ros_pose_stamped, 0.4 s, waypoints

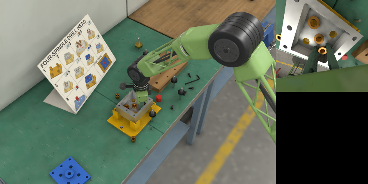R 873 -91 65, 0 0 -100, 61 -79 0, 24. Base. Camera 426 695 1202, 33 -57 -75, -86 -51 0
pose: {position: {x: 0.8729, y: -0.0905, z: 0.0650}, orientation: {x: 0.946, y: 0.324, z: -0.001, w: 0.000}}
gripper: {position: 0.0235}
base: {forward: 0.0000, left: 0.0000, turn_left: 0.000}

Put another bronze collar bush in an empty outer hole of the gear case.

pose: {position: {x: 0.8729, y: -0.0905, z: 0.0650}, orientation: {x: 0.946, y: 0.324, z: -0.001, w: 0.001}}
gripper: {position: 0.0385}
base: {forward: 0.0000, left: -0.0002, turn_left: 0.000}
